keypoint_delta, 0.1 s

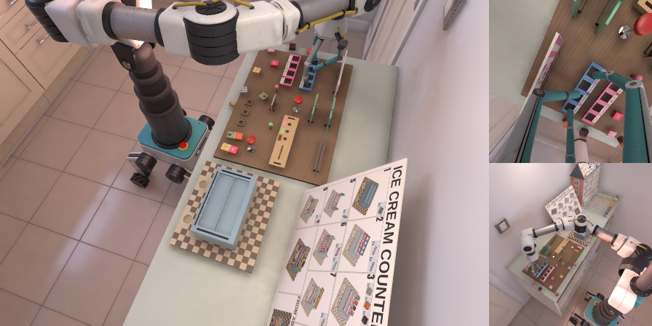R 212 716 713, 0 100 0, -95 0 32, 77, tips 0 17 189, 51 29 200, -51 29 200. Base. Camera 1615, -3 88 48, 100 4 0

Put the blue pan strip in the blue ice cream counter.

R501509500495500501503500498t500500500i500500500m500500500 B500500500
